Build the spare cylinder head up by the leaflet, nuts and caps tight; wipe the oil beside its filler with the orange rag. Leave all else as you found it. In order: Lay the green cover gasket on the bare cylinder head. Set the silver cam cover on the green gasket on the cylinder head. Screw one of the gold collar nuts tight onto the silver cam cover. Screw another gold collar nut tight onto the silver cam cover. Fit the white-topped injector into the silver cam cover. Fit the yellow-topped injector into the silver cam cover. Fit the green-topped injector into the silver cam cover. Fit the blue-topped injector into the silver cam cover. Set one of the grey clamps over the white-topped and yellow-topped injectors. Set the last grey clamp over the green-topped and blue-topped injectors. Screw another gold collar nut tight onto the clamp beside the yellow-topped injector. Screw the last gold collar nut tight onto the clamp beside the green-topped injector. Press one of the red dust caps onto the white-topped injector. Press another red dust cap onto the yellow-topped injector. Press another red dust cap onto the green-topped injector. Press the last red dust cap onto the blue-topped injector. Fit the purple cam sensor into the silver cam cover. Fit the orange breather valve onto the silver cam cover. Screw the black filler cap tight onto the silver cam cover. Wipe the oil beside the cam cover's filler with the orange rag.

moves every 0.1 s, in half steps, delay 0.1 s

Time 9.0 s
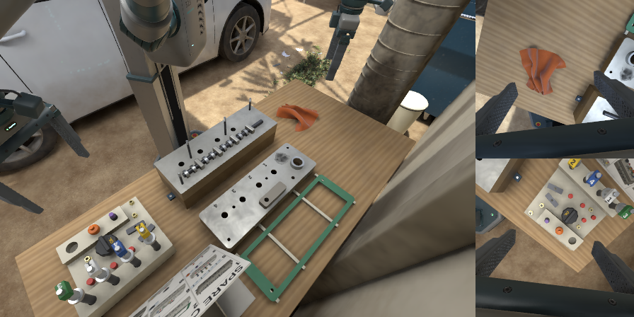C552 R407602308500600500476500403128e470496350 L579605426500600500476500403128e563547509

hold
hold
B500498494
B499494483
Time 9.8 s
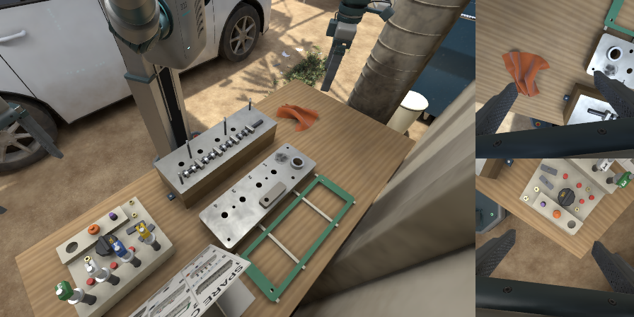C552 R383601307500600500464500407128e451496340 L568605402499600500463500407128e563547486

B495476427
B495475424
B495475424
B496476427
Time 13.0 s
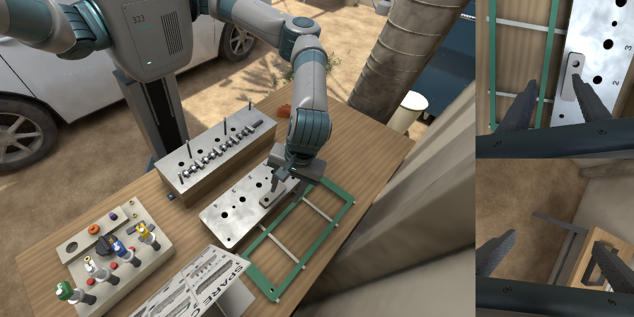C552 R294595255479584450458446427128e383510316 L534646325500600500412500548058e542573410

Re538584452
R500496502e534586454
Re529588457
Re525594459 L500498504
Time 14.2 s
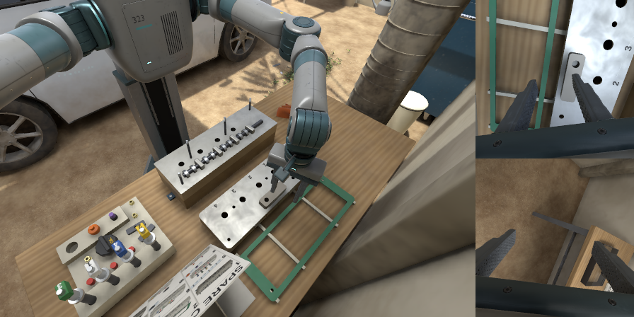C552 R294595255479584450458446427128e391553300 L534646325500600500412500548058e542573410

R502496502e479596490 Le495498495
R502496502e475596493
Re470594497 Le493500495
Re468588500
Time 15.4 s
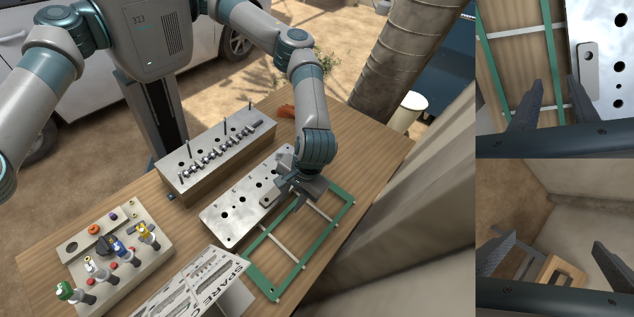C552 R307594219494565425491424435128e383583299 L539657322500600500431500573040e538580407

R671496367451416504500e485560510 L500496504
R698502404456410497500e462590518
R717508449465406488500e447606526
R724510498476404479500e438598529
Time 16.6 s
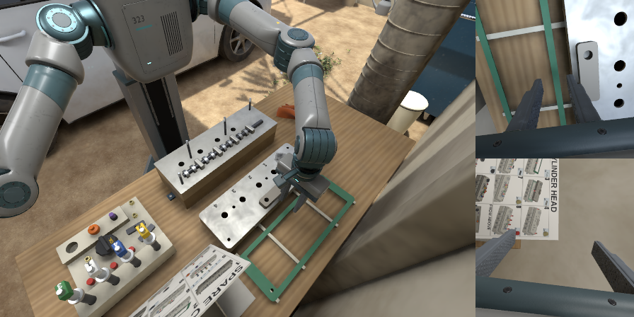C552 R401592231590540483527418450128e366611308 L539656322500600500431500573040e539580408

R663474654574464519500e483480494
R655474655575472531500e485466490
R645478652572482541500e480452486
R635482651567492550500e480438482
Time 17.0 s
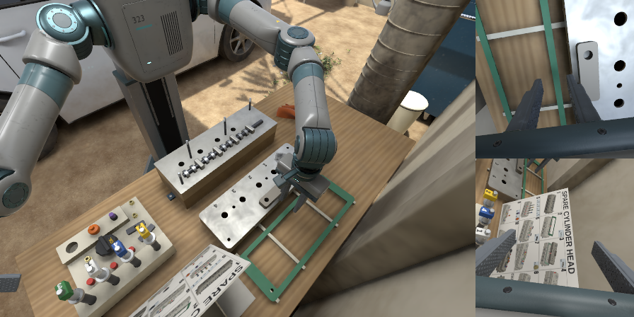C552 R426588255583553517548449429128e363607307 L539656322500600500431500573040e539579408

R625492655562504560500e509442477
R618498661556514569500e547452475
R607506668549528580500e566450473
R595512668538540587500e560436473
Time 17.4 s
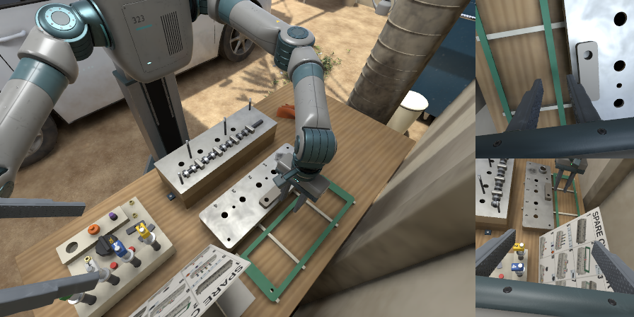C552 R446589280560572534554495416128e366599304 L539656322500600500431500573040e539579408

R572520661524554591500e539416474
R549530653512562588500e523398476
R519538635496574582500e508384481
R496544618485582575500e502376486
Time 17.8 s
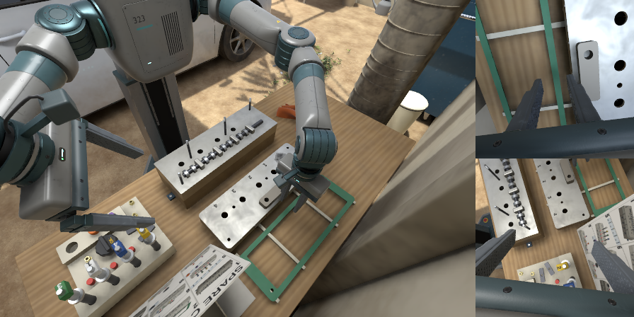C552 R455593304528592528519523405128e371584300 L539656322500600500431500573040e539579408

R475548598474586565500e499376492 Le491502491
R458548582465588554500e496376498
R457538557467572538500e500400502
R468520533
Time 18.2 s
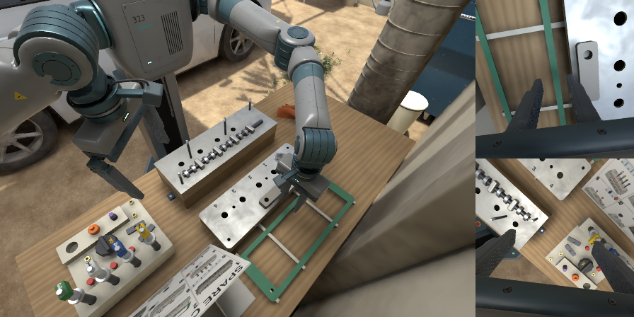C552 R450602318503600504468505405128e371564299 L539656322500600500431500573040e538579407

R484506514491520507500
hold
R500498502
hold
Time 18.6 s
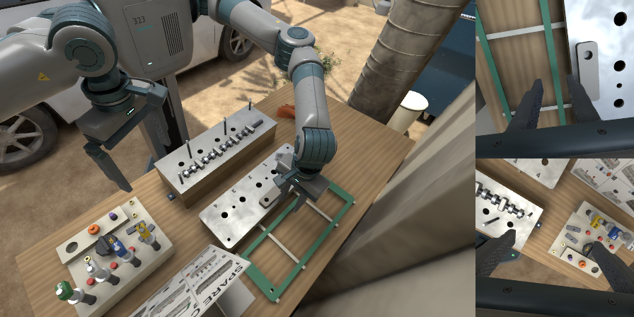C552 R448603319500600500460500409128e370561299 L539656322500600500431500573040e539579407

hold
hold
R501496506
R501494508 L499496506
hold
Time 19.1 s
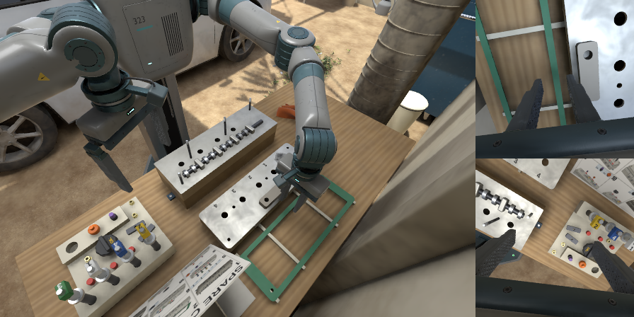C552 R448603320500600500460500409128e371561299 L539656322500600500431500573040e539579408

hold
hold
hold
L500518504
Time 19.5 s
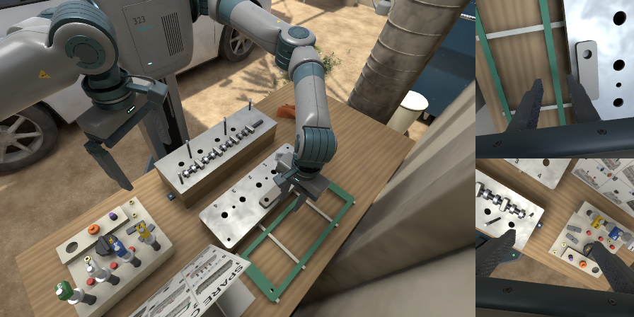C552 R448602320500600500460500408128e371561299 L539656323500600500431500573040e539579408

L500542504
L498560504
L498566502500498500500
L500560502
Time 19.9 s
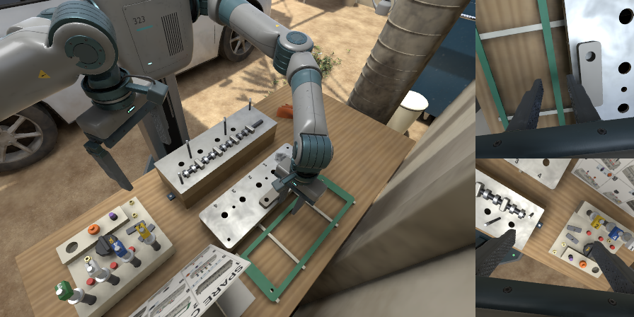C552 R448602320500600500460500408128e371561299 L539664322500600500431500573040e538584407

L498554504
L498546502
L498532502
hold
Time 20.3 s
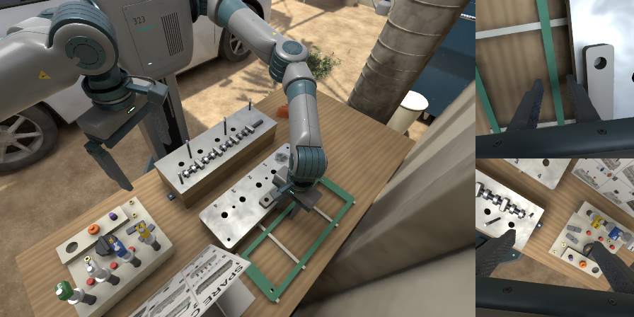C552 R448602320500600500460500408128e371561299 L539672322500600500431500572040e535589406

L502506504
hold
L500498504500500498460
L500498504
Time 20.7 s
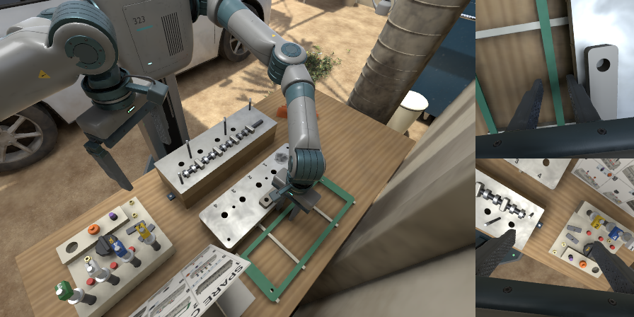C552 R448602320500600500460500408128e371561299 L539673322500600500431500572035e535589406

hold
hold
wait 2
L500480504
L500456504
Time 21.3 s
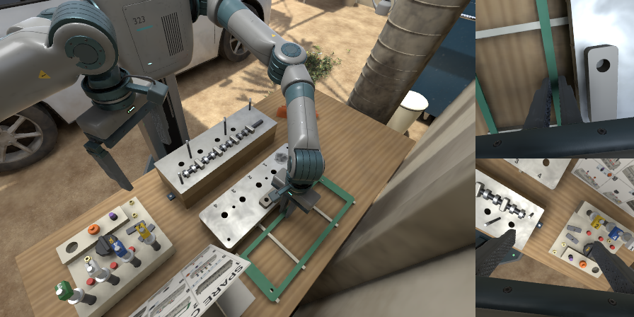C552 R448602320500600500460500408128e371561299 L539673322500600500431500572013e535589406

L500418502e508454499
L500388504e514436502
L500368504e514424502
L497358506e512422503
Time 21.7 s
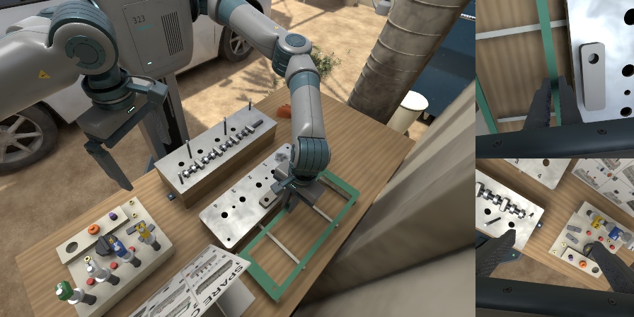C552 R448602320500600500460500408128e371560299 L539658322501600500431500572013e538580408

L500356504e504420498
R500498502 L500354504500500502500e499422494
L500354504e493422493
L498360504e489428495
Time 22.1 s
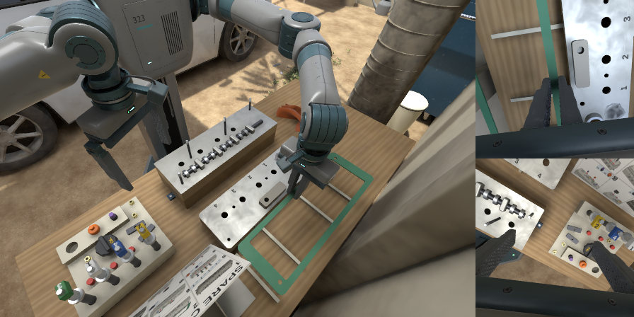C552 R448602320500600500460500408128e371560299 L539635322500600500431500572013e540567408

L498398504e487450492
Le489474495
hold
hold
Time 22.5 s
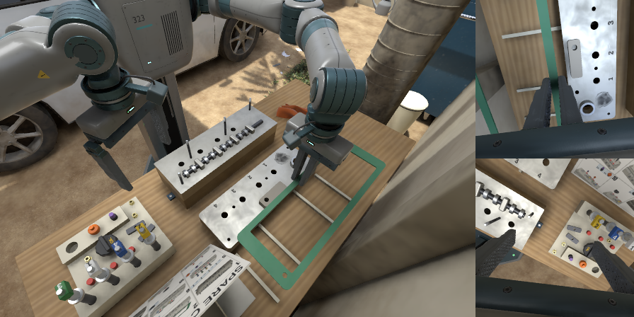C552 R448602320500600500460500408128e371560299 L538622323500600500431500572013e539560408

hold
hold
B495500500
B483500500
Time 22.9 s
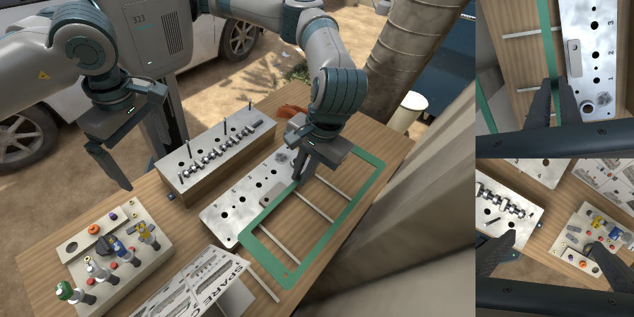C552 R448602320500600500460500408128e370560300 L538623323500600500431500572013e539560408

B468500500
L495490509498500498500 B459500500
B460500500
B472500500
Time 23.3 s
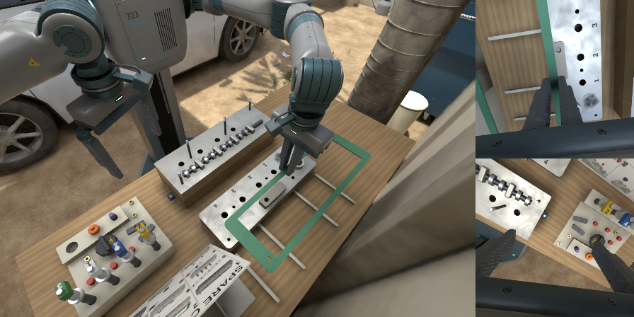C552 R437601332500600500460500408128e360560310 L527621334501600500431501572013e529559420

hold
hold
hold
hold
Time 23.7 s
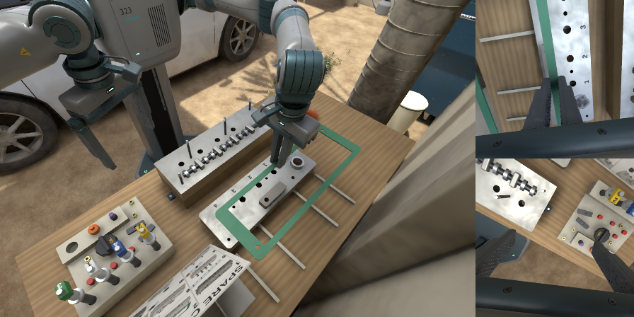C552 R437603332500600501460500409128e359561312 L527624334500600501431499572013e526560420

hold
hold
hold
hold
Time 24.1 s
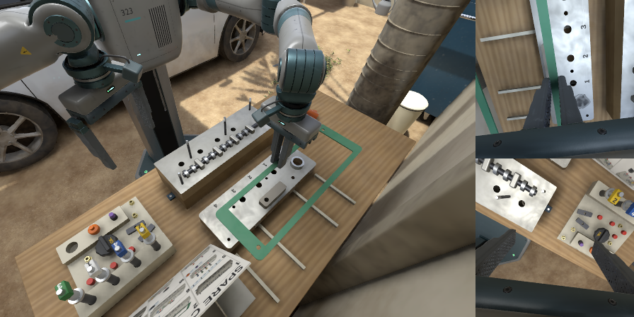C552 R435602334500600500460500408128e358560312 L526622336501600500431501572013e527560421

L502502500
hold
hold
hold
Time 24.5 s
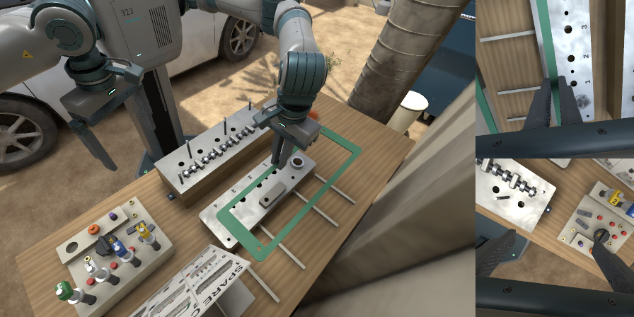C552 R436602333500600500460500408128e358560312 L526622335500600500431500572013e527560421

hold
R498500500 L500464504
R496502498e494496501 L497430506
Re496494502 L488412515
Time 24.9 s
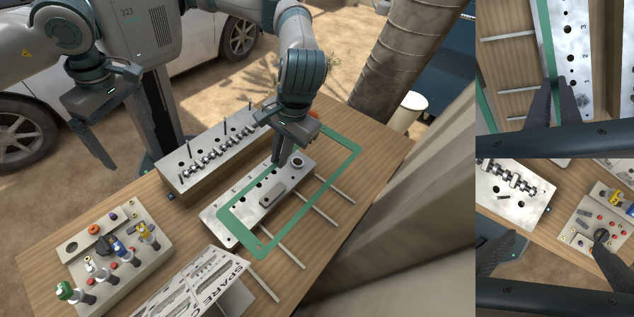C552 R436603333500600500460500408128e358560312 L526618335500600500431500572013e526557421

L474422531
L451454557
L433482577
L419502591e554504553
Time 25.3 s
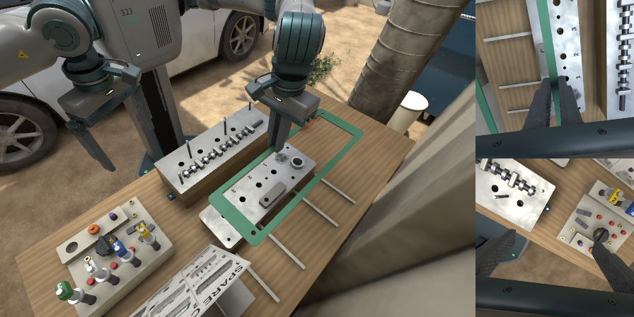C552 R435603332500600500460500408128e357559312 L520609342501600499431501572013e531552426

L412512598e550504552
L408516602e543504547
L407516604e536506540
L407516604e528506533
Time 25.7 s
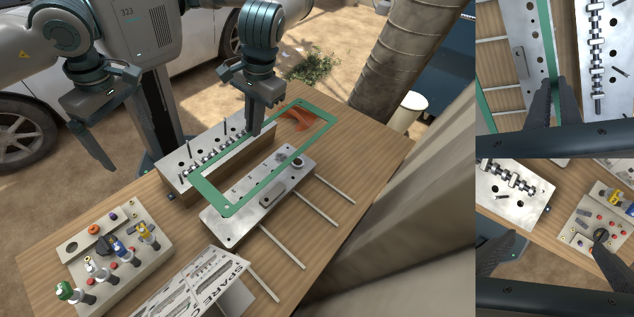C552 R435603332500600500460500408128e357560312 L505611357501600499431502572013e539553435

L408516602
L408518602
L408518602
L408518602
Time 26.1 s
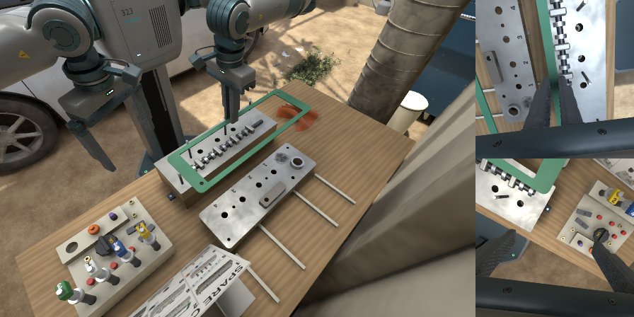C552 R435603332500600500460500408128e357560312 L491614373501600499431501572013e543553440

L408518600502500502500
L415526593e500508498
L426536580
L449560556
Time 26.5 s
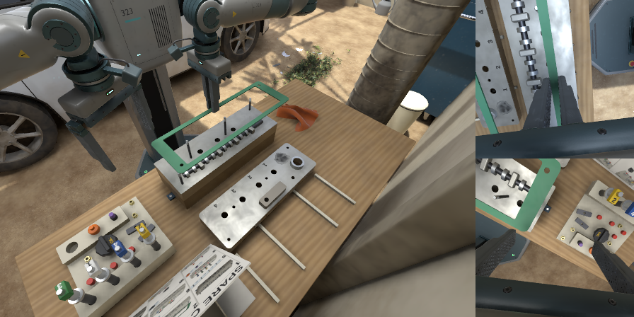C552 R435603332500600500460500408128e357560312 L477618387501600499431501572013e543554440

L470576535
L486564516
L495536507
L498512504
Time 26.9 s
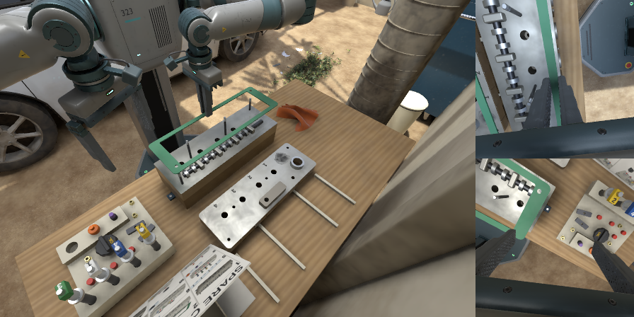C552 R436603332500600500460500408128e357560312 L473628391500600500431500572013e543561439

hold
hold
hold
hold
hold
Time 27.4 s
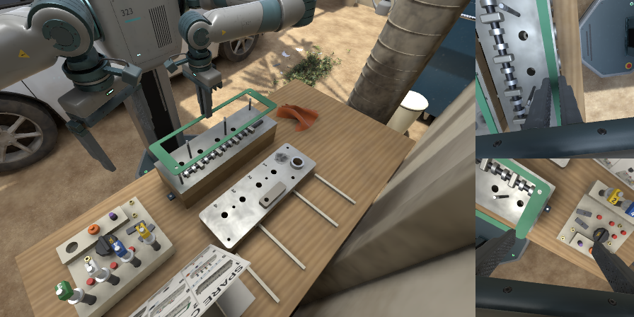C552 R435603332500600500460500408128e357560312 L473629391500600500431500572013e543561438

R500498502 L502498502
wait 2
L502508500
L504516498500502502500
L504524498
L502524500500500502500
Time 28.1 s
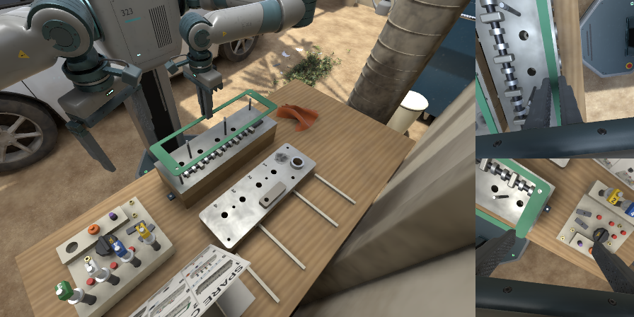C552 R435603332500600500460500408128e357560312 L473630391500600500431500573013e543563439

L500518502500498500500
hold
hold
hold
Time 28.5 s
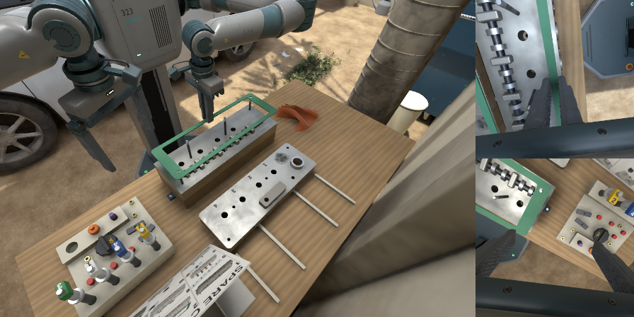C552 R435603332500600500460500408128e357560312 L473633391499600500431499572013e543564439

hold
L501488506500502500500
L501482506502504500500
L501488506502502500500
L500504504500498500500
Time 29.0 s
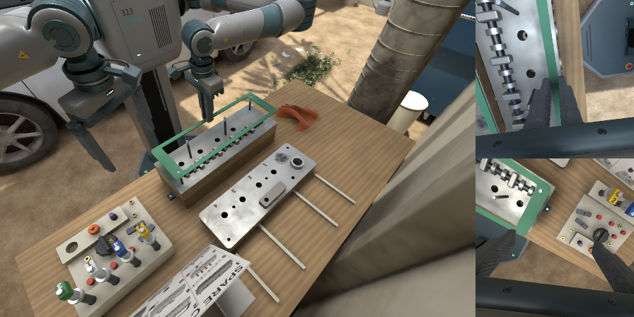C552 R435603332500600500460500408128e357560312 L473632391499600501431499573013e543564439

L500510504
hold
L500502502500500500500
hold
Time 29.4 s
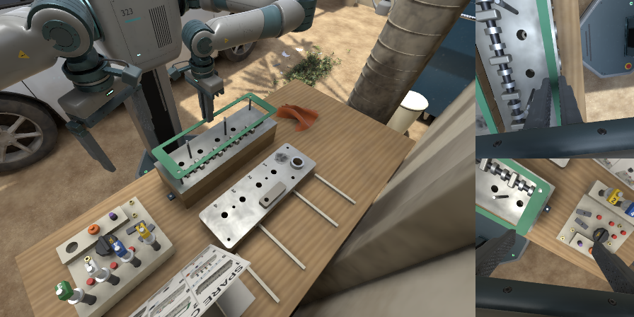C552 R435603332500600500460500408128e357560312 L473633391499600501431499572013e543565439

L500498502
hold
L500500504
L500504504
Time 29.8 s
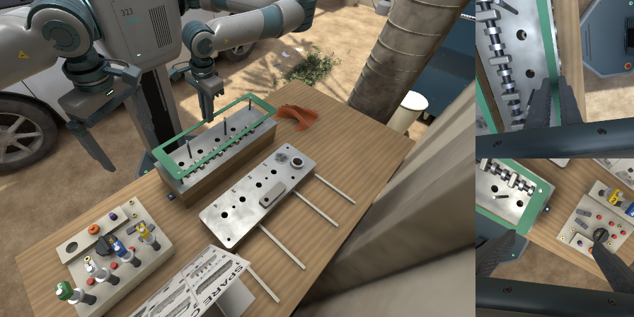C552 R435603332500600500460500408128e357560312 L473633391499600502431498572013e543565439

L500510502
L500512502
L500514502
L500512502
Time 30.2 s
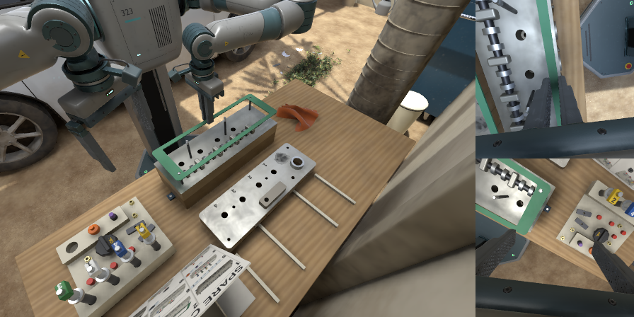C552 R435603332500600500460500408128e357560312 L473635391499600502431498572013e543566439

L500510502
hold
hold
hold
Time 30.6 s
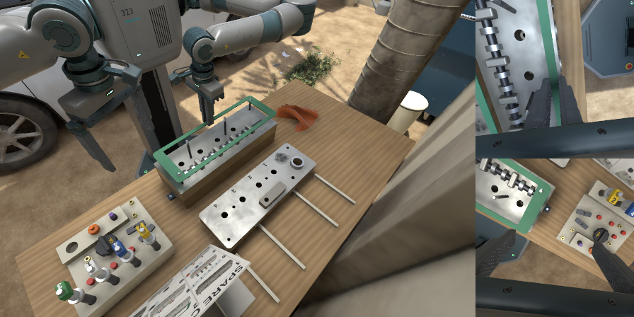C552 R435603332500600500460500408128e357560312 L473637391499600502431498572013e543567438

hold
L500506504
L500516504
L500530504
L500540502
L500544502
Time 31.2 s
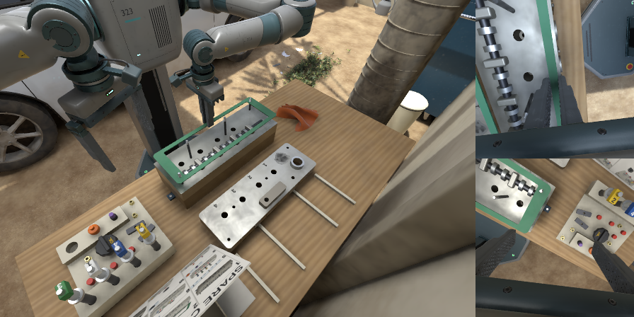C552 R435603332500600500460500408128e357560312 L473640391499600502431498572013e543570438

L500542502
L500532502
L502524504
hold
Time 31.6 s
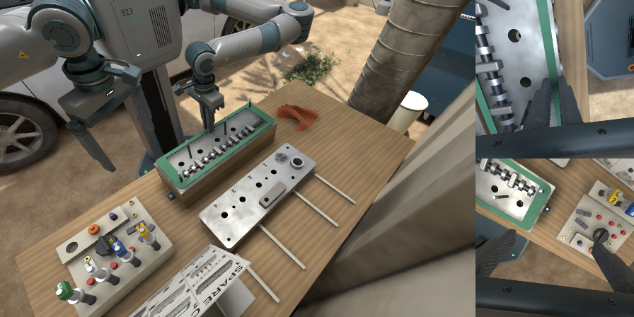C552 R435603332500600500460500408128e357560312 L473647391499600502431498572013e543574438

hold
L500500502
hold
L500498502500500502500
hold
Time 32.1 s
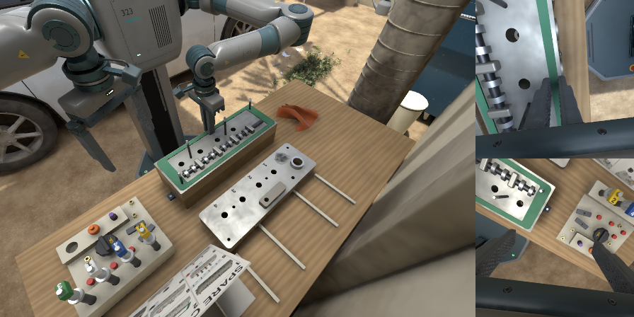C552 R435603332500600500460500408128e357560312 L473648391499600502431498572013e543575438

hold
hold
R546518503500484500492e539488496 L500500502500500500515
R590536502500468500483e581490493 L500496502
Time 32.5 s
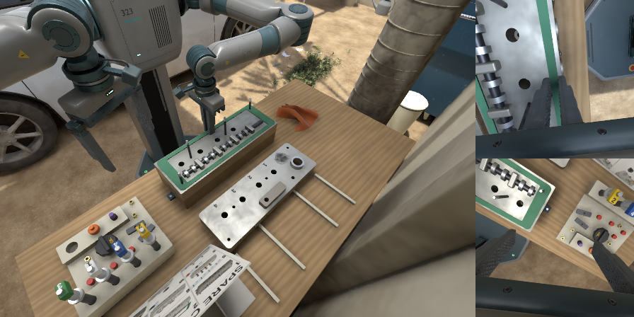C552 R436603332500600500461500408120e358559312 L473648391499600502431498572025e543575439

R629552501500454500500 L500472502
R641558502500450500492 L502442502
R643560503498448500500 L502412502
R643558503498448498491 L500396502e504428504
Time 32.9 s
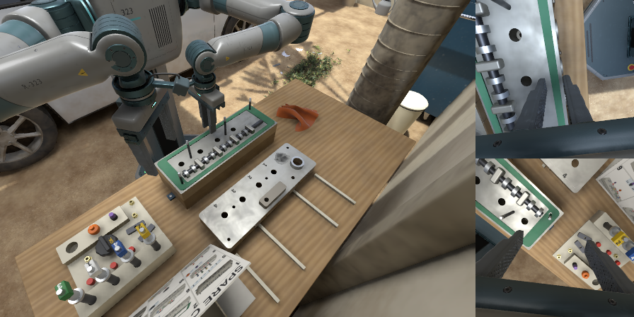C552 R458612332499600501486500401103e377561312 L474641391499600502431498572028e543570439

R643558503498448498500 L500388502
R643558503498448498492e636528524 L504388502500498500509
R645558503498448498500 L522400515500488500500
R645558503498448498491 L547414528500474500519
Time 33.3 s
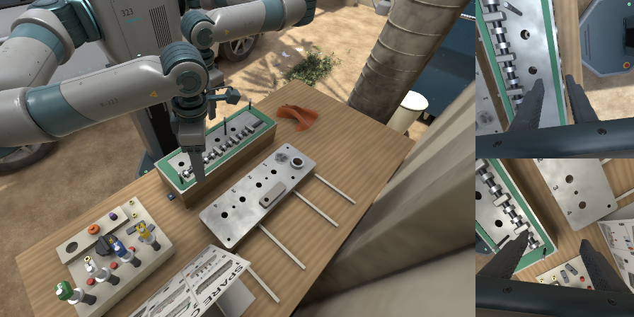C552 R481622332499600500515500401086e399565315 L474624391499600502430498571037e544558440

R645560503498446498500 L581434550500454500500
R645560503498446498491 L607448565500440500518
R645558503498448498500 L624458575500430500500
R645558503498448498492 L630460580500426500518
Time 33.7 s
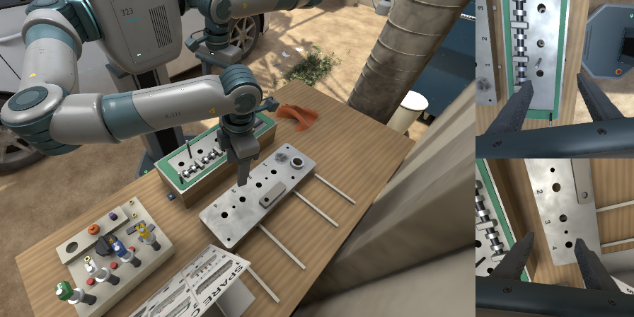C552 R504632332499600500544501410068e420570323 L490614400498600501412498548074e552552456

R643558503498448498500 L632462580500424498500
R635556502498450498500 L632462580500424498518e543486650
R597540501498464498500 L630462578500424498500e533484649
L630462580500424498518
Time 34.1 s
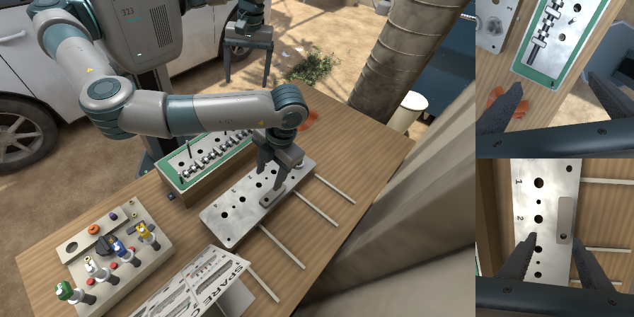C552 R526641333499600501566501425060e441574338 L511608413498600500400498507110e560549482

R516506500 L630462578500424498500
L620464572500428496500
L587474552500448498500
L547486530
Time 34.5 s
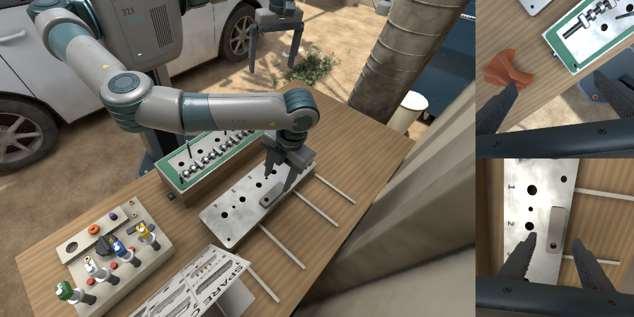C552 R528642333500600500569500427060e443574340 L531603425499600499406499467128e562549503

L517494510502490498500
hold
hold
hold
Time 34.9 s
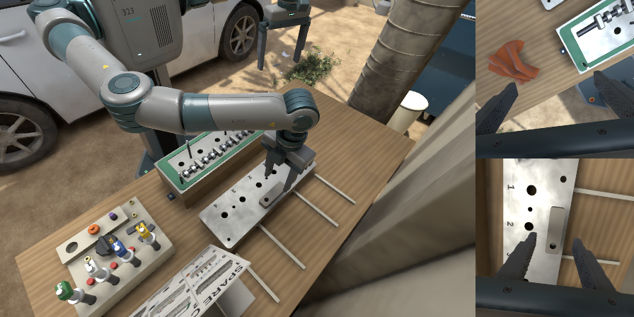C552 R529642333500600500569500427060e443574340 L534602426500600500407500463128e562549504

L496498502
hold
R494496499 L492498499
hold
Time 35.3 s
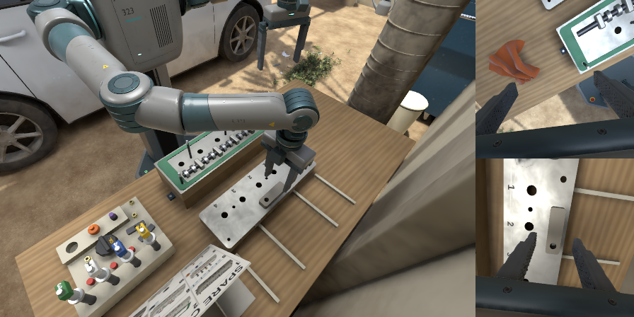C552 R529642333500600500569500427060e443574340 L534602426500600500407500463128e562549504

hold
hold
hold
R498526500500498500500 L496498502
R498554500e507530511
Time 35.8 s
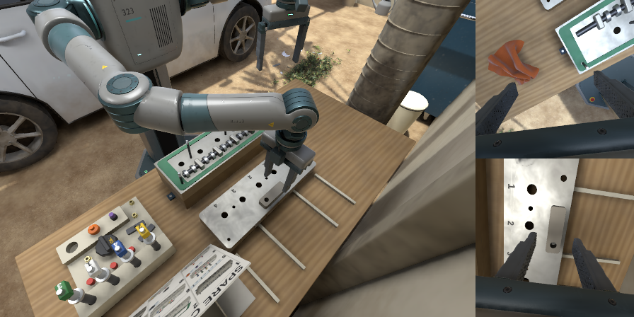C552 R528642333500600500569500427060e443575339 L533602426500600500407500463128e562549504

R498580500500498498500e505542509
R498582498
R498572500
R498556500
